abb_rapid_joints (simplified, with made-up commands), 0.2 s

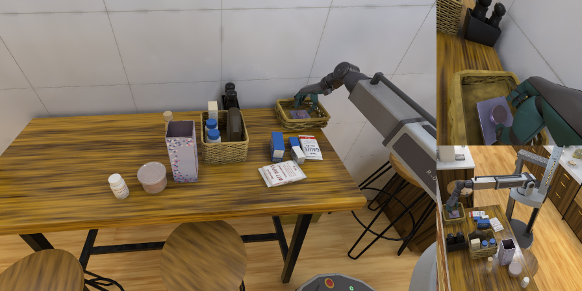R joints 39 95 186 22 -66 -39, 675 -411 1041, -1 1 -100, 100 -7 -1, 48, tips 16 17 121, 21 81 123, 4 79 122, -12 76 120, -28 77 107. Torso joints 684. Camera 411 494 1626, 47 -55 -69, -76 -65 0
MoveAbsJ [39.1,95.1,186.4,22.3,-65.6,-38.7], v10, fine, tool0;
g_MoveTo 48.3;
Set_thumb [15.7,16.6,121.3];
Set_index [20.9,81.3,122.8];
Set_middle [3.6,78.7,122.3];
Set_ring [-12.3,76.1,119.9];
Set_little [-27.6,77.4,107.2];
Set_torso [683.6];

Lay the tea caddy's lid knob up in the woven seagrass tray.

MoveAbsJ [39.1,98.6,192.4,21.7,-68.9,-37.3], v300, fine, tool0;
g_MoveTo 69.7;
Set_thumb [14.7,4.6,121.3];
Set_index [21.0,93.3,121.8];
Set_middle [3.6,90.7,122.3];
Set_ring [-12.3,91.1,119.9];
Set_little [-27.7,88.9,104.6];
